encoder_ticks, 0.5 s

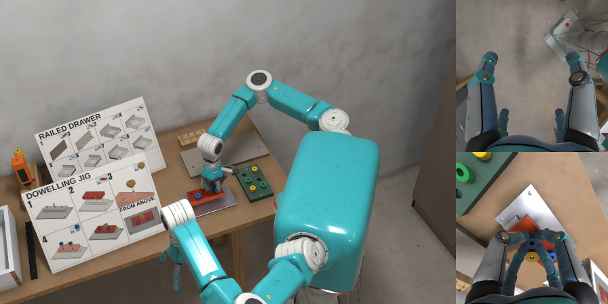R joints 87 45 -87 103 91 -76 31, 437 -133 77, 0 0 -100, 71 70 0, 18, tips 0 -16 122, 16 0 123, 0 16 123, -16 0 123. L joints 148 99 -117 120 -56 99 -46, 310 371 347, 0 0 -100, 0 -100 0, 126, tips 0 73 123, 73 0 123, 0 -73 123, -73 0 123. Torso joints 430. Base. Camera -104 1069 1560, 26 -66 -70, -94 -32 -5
3043,2562,1063,3223,3085,1188,2396,18,0,-16,122,16,0,123,0,16,123,-16,0,123,3728,3179,712,3413,1412,3176,1522,126,0,73,123,73,0,123,0,-73,123,-73,0,123,430,0,0,2048

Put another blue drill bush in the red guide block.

3038,2560,1060,3222,3078,1192,2397,4,0,-8,119,4,0,116,0,3,116,-4,0,117,3728,3180,712,3414,1412,3176,1522,126,0,73,123,73,0,123,0,-73,123,-73,0,123,430,0,0,2048
